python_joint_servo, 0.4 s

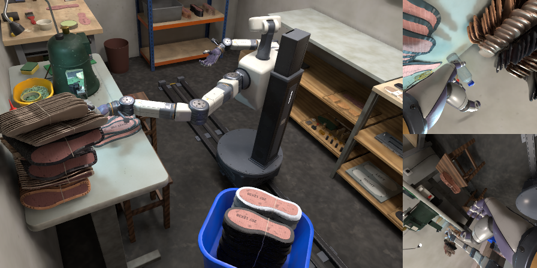R joints 72 52 -78 105 -42 40 -72, 518 -25 742, -3 95 31, 11 31 -94, 47, tips 15 16 124, 21 78 125, 4 78 125, -13 78 122, -28 80 110. L joints 82 105 -79 63 3 -29 -95, 285 996 918, 26 73 63, -19 -60 78, 96, tips 15 -7 124, 26 -133 108, 4 -153 102, -13 -55 121, -27 -57 109. Torso joints 344. Base. Camera -762 1407 1706, 50 -57 -65, -72 -69 6
right.servo_j([1.252, 0.911, -1.353, 1.836, -0.739, 0.700, -1.253])
right.gripper.move(0.047)
right.move_thumb(0.015, 0.016, 0.124)
right.move_index(0.021, 0.078, 0.125)
right.move_middle(0.004, 0.078, 0.125)
right.move_ring(-0.013, 0.078, 0.122)
right.move_little(-0.028, 0.080, 0.110)
left.servo_j([1.428, 1.831, -1.383, 1.097, 0.052, -0.507, -1.655])
left.gripper.move(0.096)
left.move_thumb(0.015, -0.007, 0.124)
left.move_index(0.026, -0.133, 0.108)
left.move_middle(0.004, -0.153, 0.102)
left.move_ring(-0.013, -0.055, 0.121)
left.move_little(-0.027, -0.057, 0.109)
torso.move(0.344)
base.move(0.000, 0.000, 0.000)

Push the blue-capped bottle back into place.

right.servo_j([1.251, 0.912, -1.352, 1.837, -0.738, 0.701, -1.254])
right.move_index(0.021, 0.077, 0.125)
right.move_little(-0.028, 0.079, 0.110)
left.servo_j([1.428, 1.692, -1.417, 0.805, -0.029, -0.352, -1.564])
left.move_index(0.027, -0.138, 0.103)
left.move_middle(0.004, -0.152, 0.102)
